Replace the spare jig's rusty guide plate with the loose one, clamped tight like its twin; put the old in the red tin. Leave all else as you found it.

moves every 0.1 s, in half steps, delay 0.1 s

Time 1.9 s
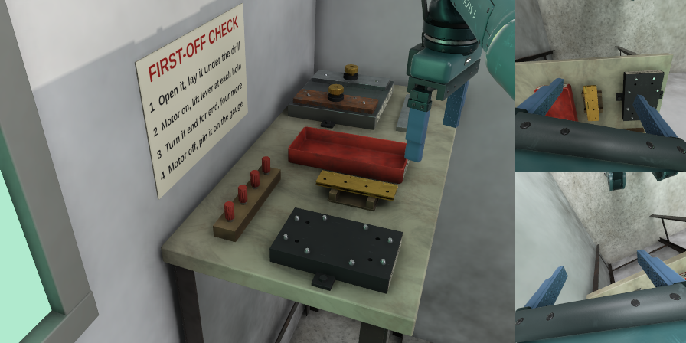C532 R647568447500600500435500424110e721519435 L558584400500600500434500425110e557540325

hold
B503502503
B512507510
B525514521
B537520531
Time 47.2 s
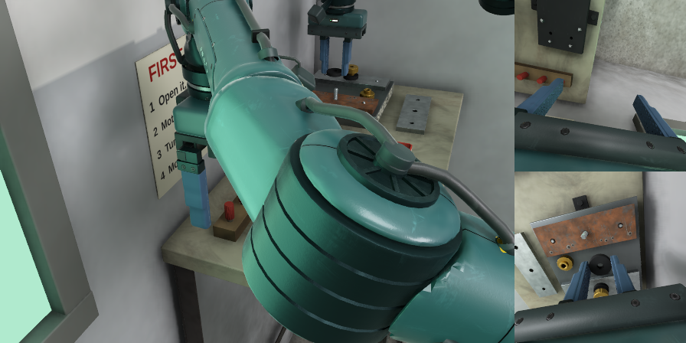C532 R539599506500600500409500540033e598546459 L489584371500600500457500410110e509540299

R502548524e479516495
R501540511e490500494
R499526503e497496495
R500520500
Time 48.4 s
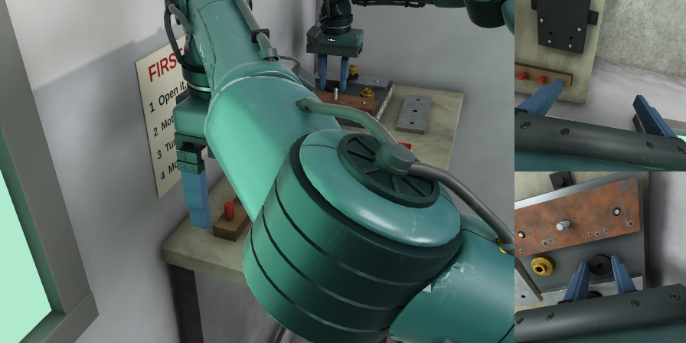C532 R539609509500600500409500540043e595549459 L489584371500600500457500410110e509540299

hold
hold
hold
R500488500
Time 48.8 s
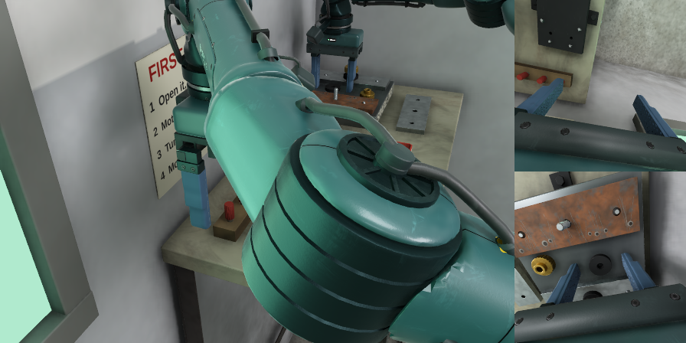C532 R539609509500600500409500540066e595549459 L489584371500600500457500410110e509540299

R500462500
R499444494500514500500
R499448485500544500500
R499466473500570500500
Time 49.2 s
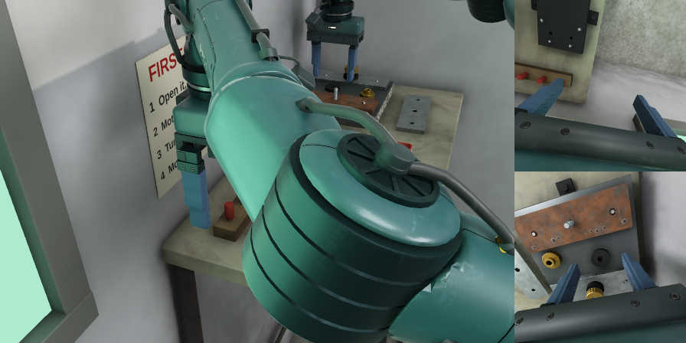C532 R539600508500600500415500552066e595545457 L489584371500600500457500410110e509540299

R500482466501586502500
R500492462501594502500
R499496460500598500500
R499500460498598501500
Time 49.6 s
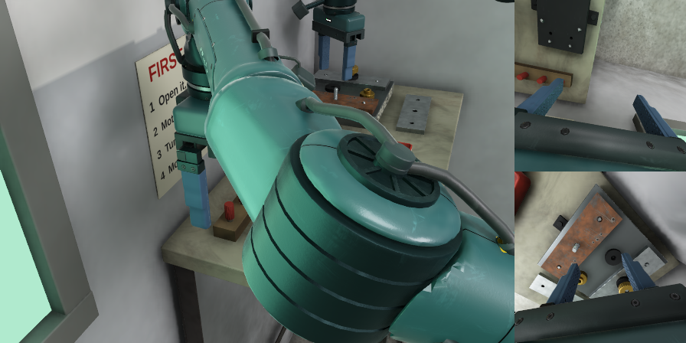C532 R539597500500600500464500593066e600537456 L489584371500600500457500410110e509540299

R498504458498596501500e518476495
R498512462500592500500e517486498
R497524470500582500500e514498504
R498534480500562500500e511506508
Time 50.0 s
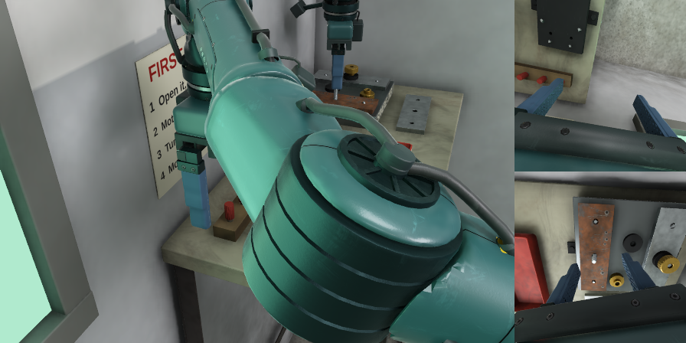C532 R539600493500600500528500596066e603533456 L489584371500600500457500410110e509540299

R500540491500532500500
R501540497
R500532500
R500520500
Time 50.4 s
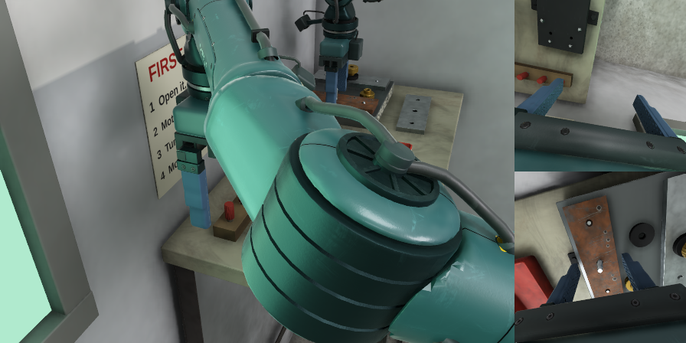C532 R538607491500600500541500591066e603535457 L489584371500600500457500410110e509539299

hold
hold
hold
R500500500500500500460
R500500500500500500460
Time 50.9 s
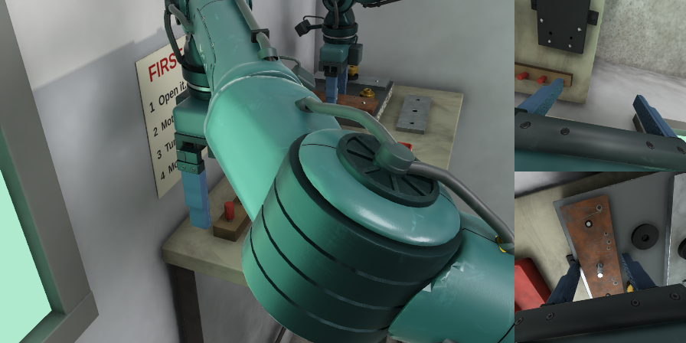C532 R538608491500600500541500591066e603536457 L489584371500600500457500410110e509540299

R500500500500500500460
R500500500500500500490
R500500500500500500490
R500500500500500500490
R500494500
R500480500
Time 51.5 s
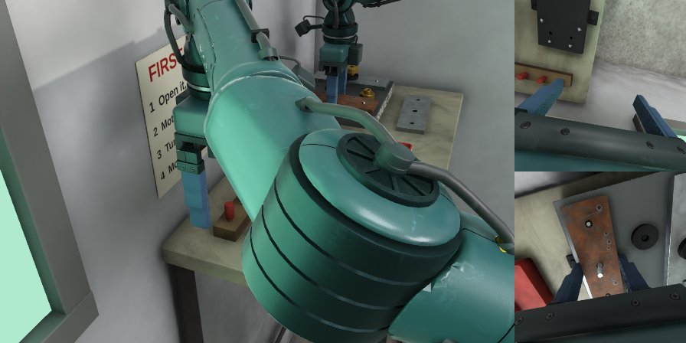C532 R538609491500600500541500591055e603536457 L489584371500600500457500410110e509540299

R500460500
R500438500
R499434485
R496442452e524476494
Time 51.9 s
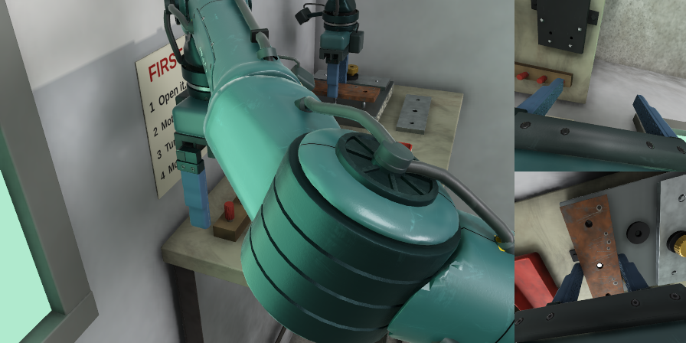C532 R539599491500600500541500591055e604532456 L489584371500600500457500410110e509539299

R494462421e532478496
R495480407e530488502
R494494410e522490499
R496498422e513488495
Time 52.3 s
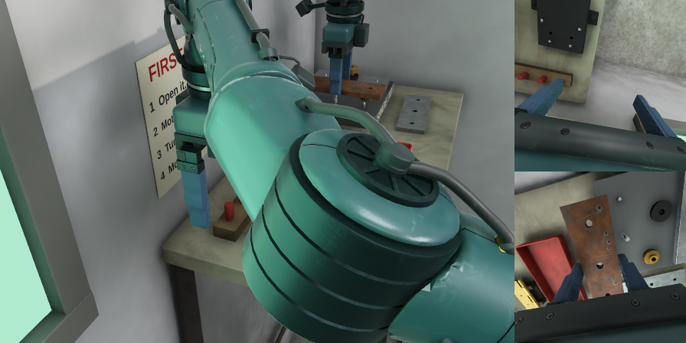C532 R538595473500600501541499591055e610529456 L489584371500600500457500410110e509540299

R496496438
R498496455
R498496471e505502504
R499496485e505512509
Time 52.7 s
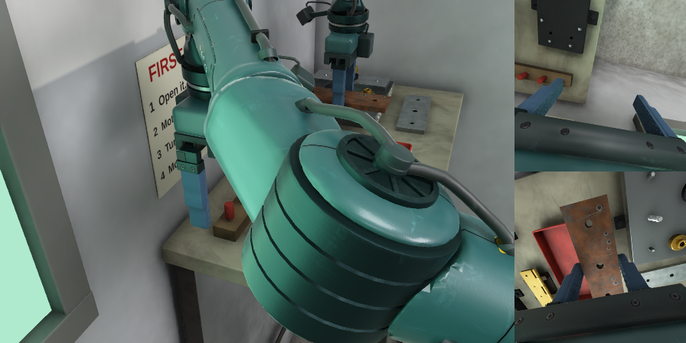C532 R537595463500600501541499591055e611527455 L489584371500600500457500410110e509540299

R499496494498500501500
hold
hold
hold
hold
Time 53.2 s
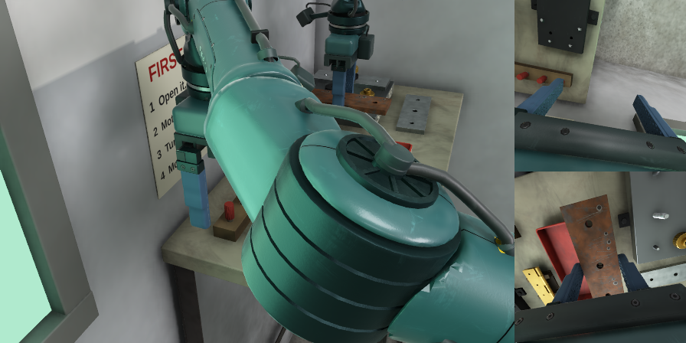C532 R537595462500600500541500591055e611529456 L489584371500600500457500410110e509540299

R503502480
R506510460
R505516443
R506522435
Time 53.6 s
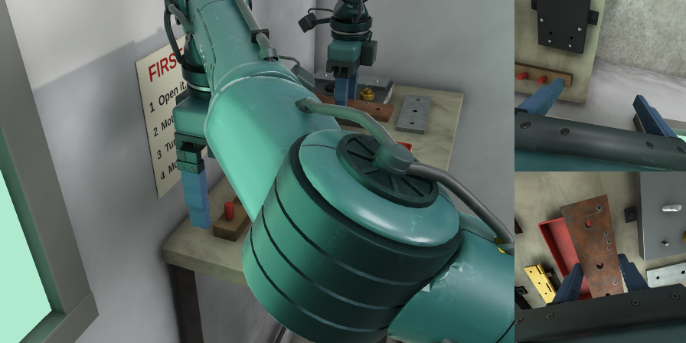C532 R538598456500600500541500591055e612528455 L489584371500600500457500410110e509540300

R505534438
R505544447e490512508
R502546467e491528516
R502542487e492528515
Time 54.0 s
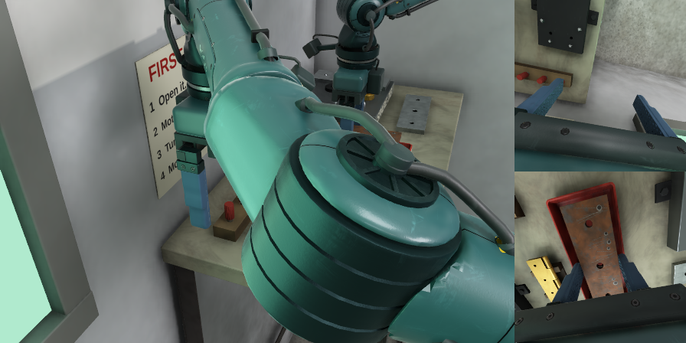C532 R539607445500600500541500591055e610530456 L489584371500600500457500410110e509539299

R502534499
R502526499
R500518500
R500512500
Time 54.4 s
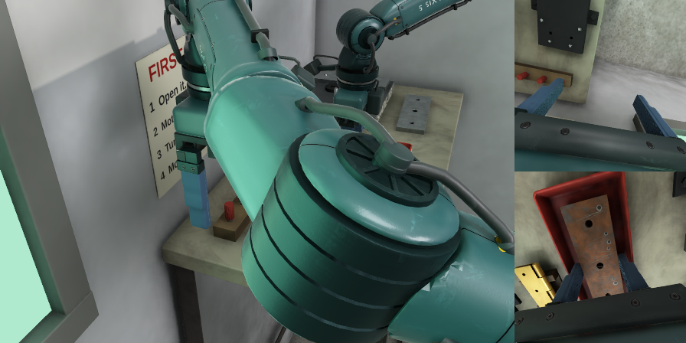C532 R539614445500600500541500591055e608533457 L489584371500600500457500410110e509540299

R500504500
hold
hold
R500502500500498500510
R500502500500498500506
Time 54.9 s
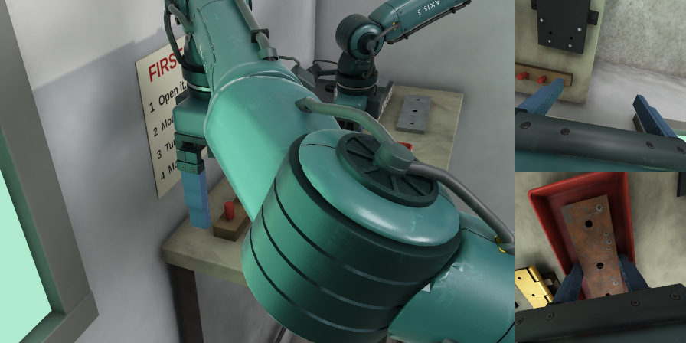C532 R539615445500600500541500591055e608533457 L489584371500600500457500410110e509540299

R502502499500500500500
hold
R500492500
R500478500
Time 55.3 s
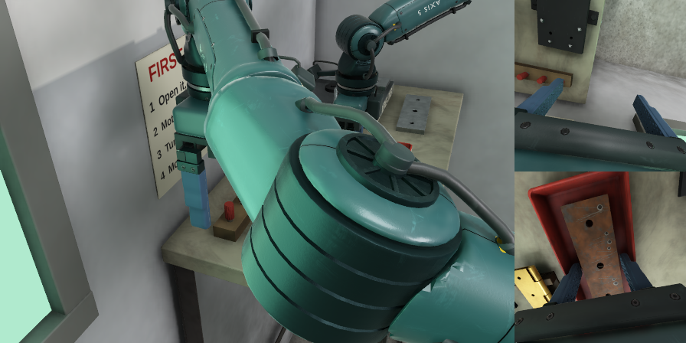C532 R539615445500600500541500591061e608533457 L489584371500600500457500410110e509540299

R500462500
R500452500
R508444510500488500500
R521438523500468500500
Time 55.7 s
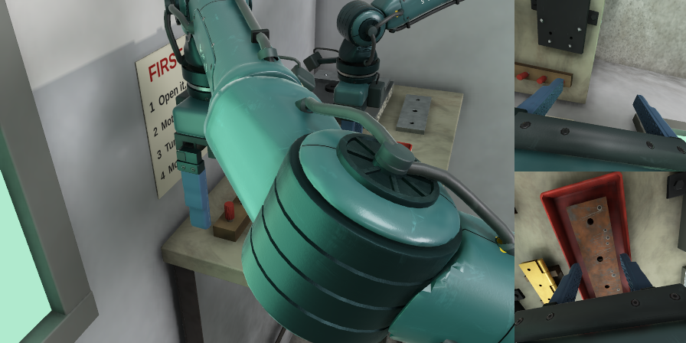C532 R539607445500600500540500592061e611530456 L489584371500600500457500410110e509540299

R538446541500450500500
R553466555500438500500
R560486563500430500500e570540528
R561498562499426498500e564546526
